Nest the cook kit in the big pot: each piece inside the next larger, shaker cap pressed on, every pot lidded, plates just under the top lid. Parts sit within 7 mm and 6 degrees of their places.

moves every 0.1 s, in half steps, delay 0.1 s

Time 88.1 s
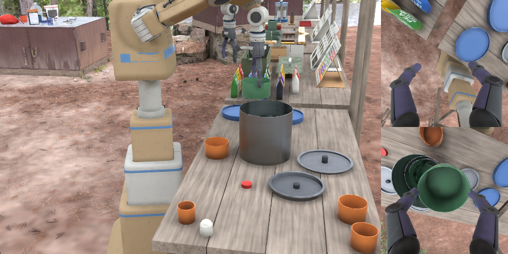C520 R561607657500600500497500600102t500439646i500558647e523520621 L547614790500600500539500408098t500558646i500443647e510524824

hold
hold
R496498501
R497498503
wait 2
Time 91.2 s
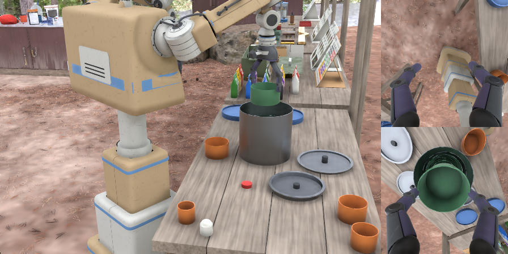C520 R567607637500600500435500576102t500439646i500558647e560520586 L473614731500600500588500453098t500558646i500443647e422524735

hold
hold
hold
hold
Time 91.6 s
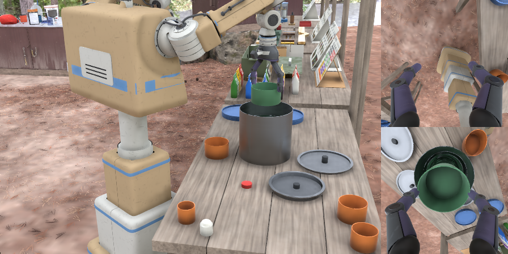C520 R568607638500600500434500575102t500439646i500558647e560520586 L472614731500600499589500454098t500558646i500443647e422524734

hold
hold
hold
R500522500
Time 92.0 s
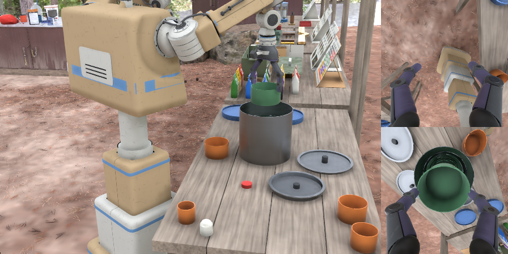C520 R567607637500600500434500575102t500439646i500558647e560520585 L472614730500600500589500453098t500558646i500443647e422524734

R503548503
R503574503
R500592500
R498594499
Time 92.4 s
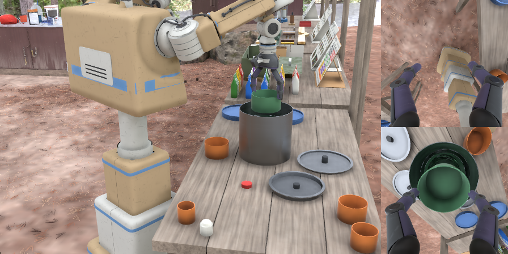C520 R568620638500600500434500575102t500439646i500558647e563530589 L472614731500600500589500453098t500558646i500443647e422524734

R498588499
R498570499
R498550499e499532519
R497538497
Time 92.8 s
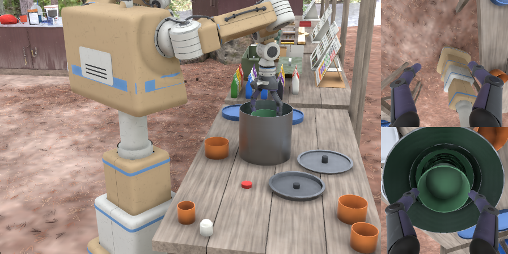C520 R568636638500600499434500575102t500439646i500558647e564538591 L472614730500600500589500453098t500558646i500443647e422524734

R499534498
R499542498
R499548498
R498544499
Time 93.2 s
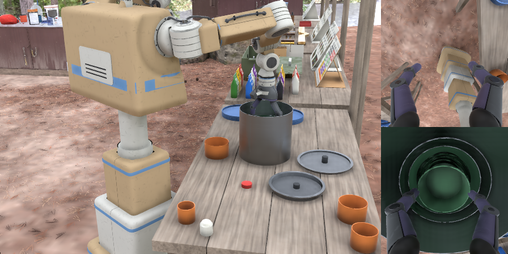C520 R568645638500600500434500575102t500439646i500558647e564544593 L472614730500600500589500453098t500558646i500443647e422524734

R498534499
R499516496
hold
hold
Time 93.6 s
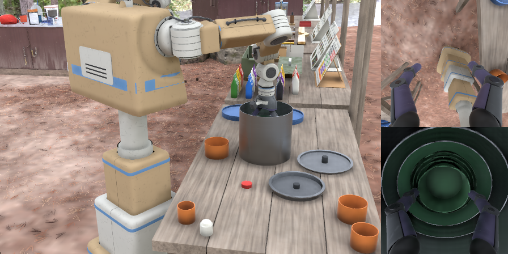C520 R568653638500600500434500575102t500439646i500558647e564549595 L472614730500600500589500453098t500558646i500443647e422524734

R498496499
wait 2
Rt500507501i500489501
R499498498500502500500t500499500i500500501
R499496498t500498500i500502500
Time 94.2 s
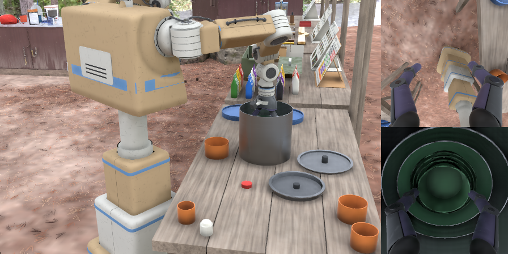C520 R568653638500600500434500575102t500439646i500558647e564550595 L472614730500600500589500453098t500558646i500443647e422524734

Rt500496500i500504500
Rt500496500i500505500
hold
Rt500499500
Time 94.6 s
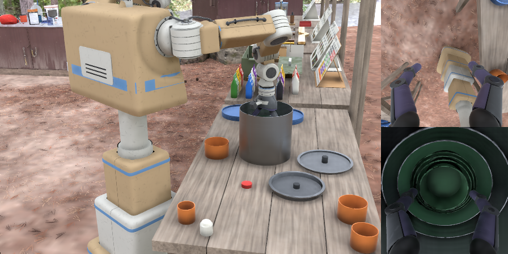C520 R568653638500600500435500576113t500434646i500564647e564549595 L472614730500600500589500453098t500558646i500443647e422524734

R498492499t500501500
R498472499
R497446497t500505501i500496500
R499418496t500509502i500490502
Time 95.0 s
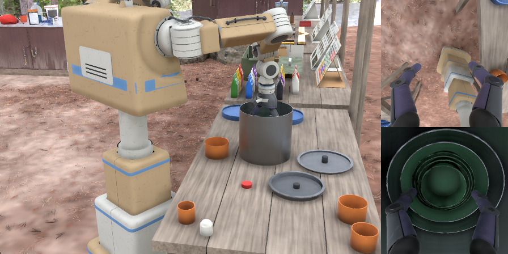C520 R568648638500600500435500576112t500435646i500564647e565546593 L472614731500600499589500453098t500558646i500443647e422524734

R498398499500498500500t500504500i500497500
R493392498498496501500t500508501i500488502
R485400498498494501500t500498499i500502499
R463416502t500505501i500489501
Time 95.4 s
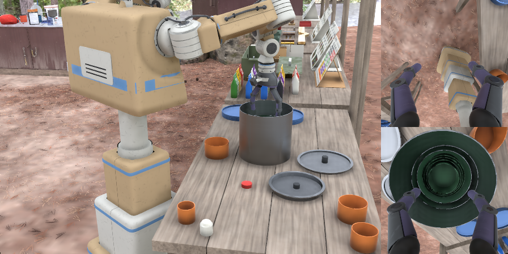C520 R567626638500600500433500574095t500443647i500555648e564533589 L472614730500600499589500453098t500558646i500443647e422524734

R438438502500496500500t500496499i500506498
R414460503498494501500e483470515
R399476502498494501500e480478526
R389482505498494501500e478484535
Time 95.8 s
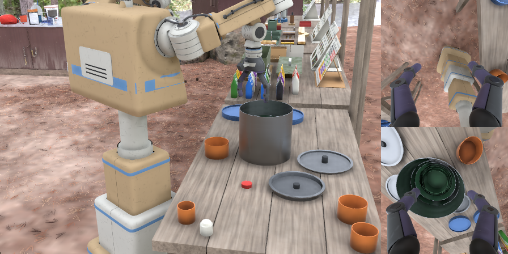C520 R553617639501600500431501572101t500440646i500558647e562527589 L472614730500600500589500453098t500558646i500443647e422524734

R391484504501494502500
R395490503501494502500
R407502502499494502500
R426526503499494502500
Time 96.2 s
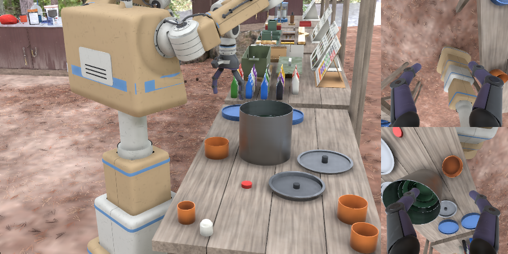C520 R531615641501600500428501569104t500439646i500560646e557524597 L472614731500600500589500453098t500558646i500443647e422524734

R451552503501496502500
R475580499501496502500
R491596496501494502500e503568528
R499598496502494501500e502568522
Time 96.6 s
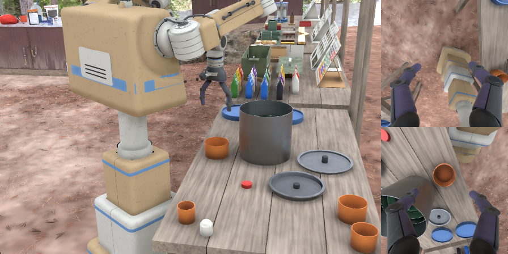C520 R522631641500600499425501566104t500439646i500560646e554535608 L472614731500600499589500453098t500558646i500443647e422524734

R499592496502496499500
R499572496502496499500
R501554496
R501526498502498499500
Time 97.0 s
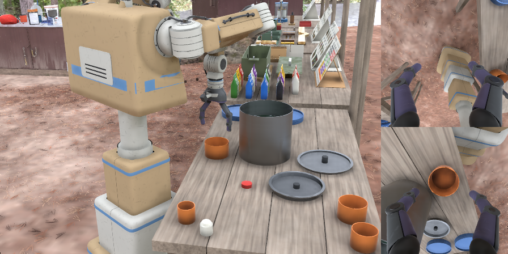C520 R522647641500600499423500564104t500439646i500560646e554545611 L472614731500600499589500453098t500558646i500443647e422524734

hold
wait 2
R499498498
R499502498
R499518498
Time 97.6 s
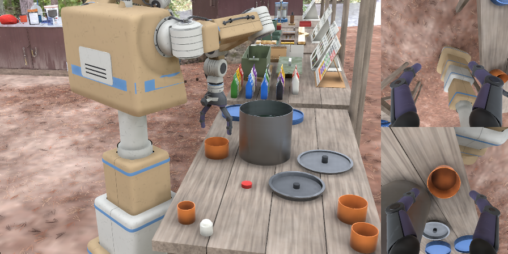C520 R522649641500600500422500563104t500439646i500560646e554548611 L472614731500600499589500453098t500558646i500443647e422524734

R501536498
R501544498
R501544498t500507500i500493500
R501538496i500489500
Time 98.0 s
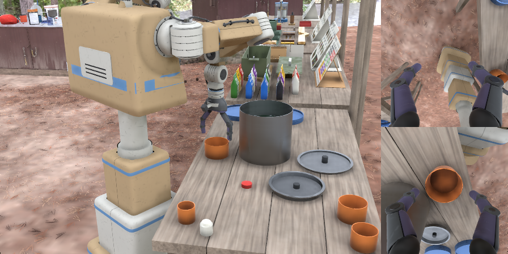C520 R522657641500600500422500563104t500439646i500560646e553556612 L472614731500600499589500453098t500558646i500443647e422524734

R499526498i500494500
R499512498t500501500i500494500
R499502498500502500500t500496500i500498500
Rt500507501i500482500
